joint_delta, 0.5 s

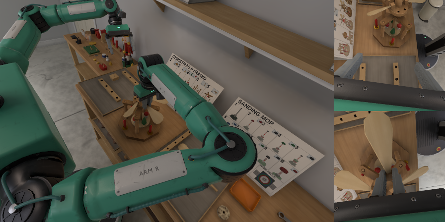R joints 111 30 -97 112 -71 85 -8, 483 -64 261, -1 4 -100, -100 2 1, 13. L joints 104 60 -89 91 132 -87 -64, 579 285 328, -11 -60 -79, -99 17 1, 110. Torso joints 617. Base. Camera 181 -432 773, 52 42 -74, 74 -65 14

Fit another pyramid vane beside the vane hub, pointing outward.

R477416495407494499519487 L501500500501500501501501 B500500500
